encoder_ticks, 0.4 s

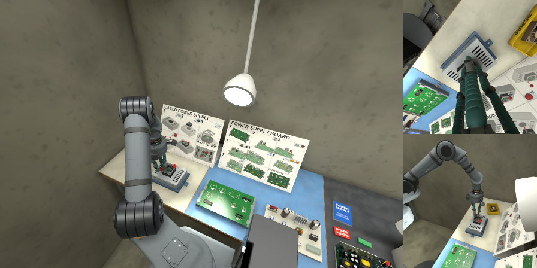R joints 15 42 48 97 -11 40 -156, 426 -377 105, 0 0 -100, 100 -3 0, 30. Torso joints 851. Base. Camera -25 92 874, 32 -69 -65, -91 -42 0
2221,2527,2599,3153,1928,2504,276,30,851,0,0,2048

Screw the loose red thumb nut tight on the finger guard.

2150,2617,2622,3101,1921,2540,655,13,852,0,0,2048
